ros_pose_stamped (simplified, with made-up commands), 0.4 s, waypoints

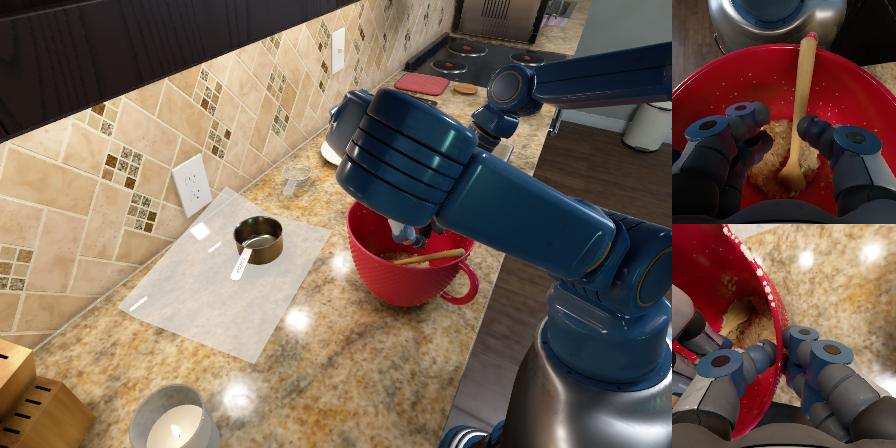R 166 431 1058, -26 35 -90, 96 -3 -29, 0, tips 0 -16 115, 15 6 118, -15 7 119. L 54 417 1060, -15 -69 -71, -99 14 7, 22, tips 0 23 116, 15 -21 117, -15 -21 118. Camera -435 306 1491, 65 37 -66, 50 -86 1
right_pose: {position: {x: 0.1662, y: 0.4313, z: 1.0581}, orientation: {x: -0.717, y: -0.660, z: -0.025, w: 0.222}}
right_gripper: {position: 0.0000}
right_thumb: {thumb_x: 0.0000, thumb_y: -0.0158, thumb_z: 0.1147}
right_index: {index_x: 0.0152, index_y: 0.0064, index_z: 0.1183}
right_middle: {middle_x: -0.0155, middle_y: 0.0068, middle_z: 0.1186}
left_pose: {position: {x: 0.0543, y: 0.4166, z: 1.0596}, orientation: {x: 0.613, y: -0.690, z: 0.227, w: 0.310}}
left_gripper: {position: 0.0216}
left_thumb: {thumb_x: 0.0000, thumb_y: 0.0229, thumb_z: 0.1159}
left_index: {index_x: 0.0153, index_y: -0.0212, index_z: 0.1175}
left_middle: {middle_x: -0.0150, middle_y: -0.0214, middle_z: 0.1177}

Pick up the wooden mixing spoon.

right_pose: {position: {x: 0.1659, y: 0.4314, z: 1.0584}, orientation: {x: -0.718, y: -0.659, z: -0.024, w: 0.223}}
right_thumb: {thumb_x: 0.0000, thumb_y: -0.0083, thumb_z: 0.1104}
right_index: {index_x: 0.0147, index_y: 0.0034, index_z: 0.1165}
right_middle: {middle_x: -0.0148, middle_y: -0.0026, middle_z: 0.1128}
left_pose: {position: {x: 0.0430, y: 0.4233, z: 1.0472}, orientation: {x: 0.530, y: -0.752, z: 0.155, w: 0.360}}
left_thumb: {thumb_x: 0.0000, thumb_y: 0.0235, thumb_z: 0.1158}
left_index: {index_x: 0.0155, index_y: -0.0220, index_z: 0.1177}
left_middle: {middle_x: -0.0150, middle_y: -0.0216, middle_z: 0.1177}
